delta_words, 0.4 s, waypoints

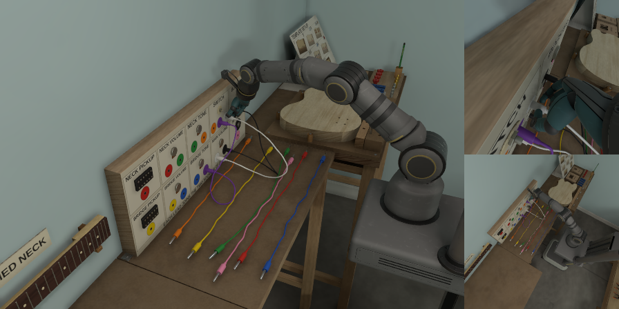R -20 635 1235, -58 80 -13, 41 42 81, 9, tips 13 24 90, 15 52 92, 5 38 53. Base. Camera 797, -1 53 84, 100 2 0

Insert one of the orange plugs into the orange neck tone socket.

R right 19 up 27 away 4 tipaway 1 ccw 2 tipright 1 open 32t500477510i498526509m500499508 B500500500
